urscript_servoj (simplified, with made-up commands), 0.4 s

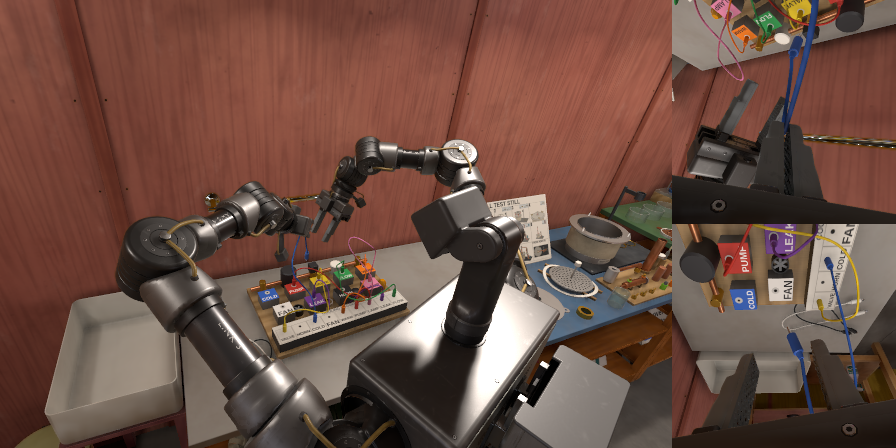R joints 122 36 -116 89 -55 37 68, 597 -211 314, 9 46 -88, -99 9 -5, 46. L joints 117 13 -101 97 -34 2 122, 574 -112 379, 34 -71 -62, 90 44 0, 3. Torso joints 719. Camera -86 460 922, 58 -63 -51, -70 -71 7
right: servoj([2.1319, 0.6366, -2.0219, 1.5567, -0.9607, 0.6380, 1.1910])
right: rq_move(148)
left: servoj([2.0432, 0.2208, -1.7597, 1.6929, -0.5991, 0.0317, 2.1302])
left: rq_move(248)
set_torso([0.719])

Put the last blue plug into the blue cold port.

right: servoj([2.0628, 0.6059, -1.9791, 1.7581, -0.8898, 0.2945, 1.3126])
left: rq_move(255)
